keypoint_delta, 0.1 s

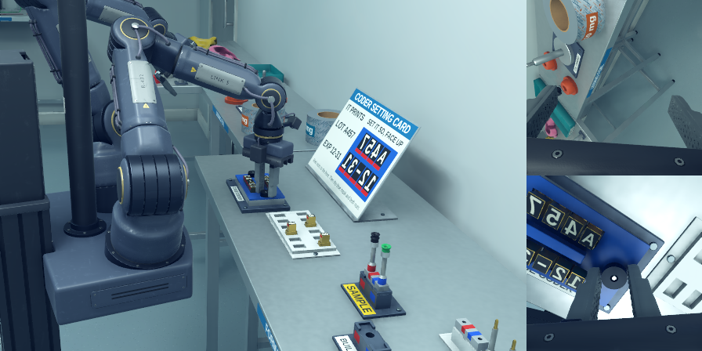R 30 558 1377, 0 100 0, 78 0 -62, 26. L -198 394 1794, 34 71 62, -62 66 -42, 110. Base. Camera 602, 1 36 93, 100 -4 0

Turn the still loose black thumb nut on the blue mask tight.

R500501499489501508510500492 L500500500500500500500500500 B500500500
